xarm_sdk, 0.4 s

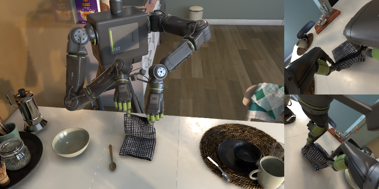R 410 -137 130, 25 -9 -96, 90 -36 27, 0, tips 16 35 125, 17 52 126, 6 45 63, -10 43 56, -22 42 51. L 487 -58 113, -5 4 -100, -79 61 6, 0, tips 16 -37 125, 16 -56 127, 6 -45 63, -10 -43 56, -22 -41 51. Camera 1182 -426 814, -74 35 -58, 45 89 -4
right.set_servo_cartesian([410.3, -137.1, 130.0, 164.5, -0.4, 68.5])
right.set_gripper_position(0)
right.move_thumb(15.5, 35.4, 124.6)
right.move_index(16.8, 51.6, 125.7)
right.move_middle(6.5, 44.8, 62.5)
right.move_ring(-9.9, 43.0, 55.8)
right.move_little(-21.8, 42.2, 50.9)
left.set_servo_cartesian([486.8, -57.8, 112.6, 176.3, -0.1, -127.8])
left.set_gripper_position(0)
left.move_thumb(15.6, -36.8, 125.2)
left.move_index(15.9, -55.9, 126.7)
left.move_middle(6.3, -45.1, 63.1)
left.move_ring(-9.8, -42.6, 55.7)
left.move_little(-21.8, -41.4, 51.0)

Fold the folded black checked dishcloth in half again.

right.set_servo_cartesian([399.1, -128.7, 132.1, 165.6, -0.2, 69.1])
right.move_thumb(18.2, 64.5, 111.4)
right.move_index(22.5, 22.4, 110.4)
right.move_middle(6.5, 44.8, 62.9)
right.move_ring(-10.2, 42.6, 55.8)
right.move_little(-21.5, 42.2, 50.8)
left.set_servo_cartesian([477.8, -50.9, 112.4, 175.5, 0.0, -128.4])
left.move_thumb(19.0, -70.9, 108.5)
left.move_index(23.1, -20.7, 107.8)
left.move_middle(6.3, -45.2, 63.1)
left.move_ring(-10.7, -42.4, 55.8)
left.move_little(-21.1, -40.6, 51.9)
